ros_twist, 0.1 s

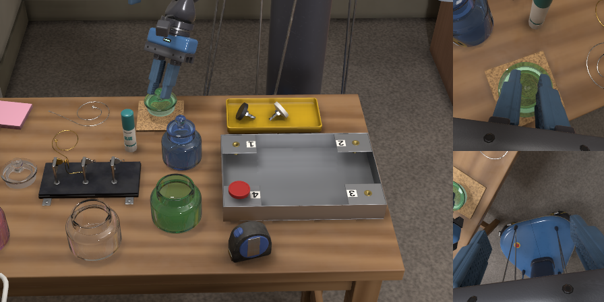R 431 -112 208, 15 5 -99, -9 -99 -7, 94. L 508 70 72, 55 12 -83, 20 -98 -1, 21. Base. Camera 1349 933 1000, -57 -46 -68, -64 77 1

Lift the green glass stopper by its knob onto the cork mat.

right_twist: {linear: {x: 0.000, y: 0.000, z: 0.000}, angular: {x: 0.00, y: 0.00, z: 0.00}}
right_gripper: {position: 0.094}
left_twist: {linear: {x: 0.002, y: -0.005, z: -0.058}, angular: {x: 0.00, y: 0.00, z: 0.00}}
left_gripper: {position: 0.000}
cmd_vel: {linear: {x: 0.000, y: 0.000}, angular: {z: 0.00}}
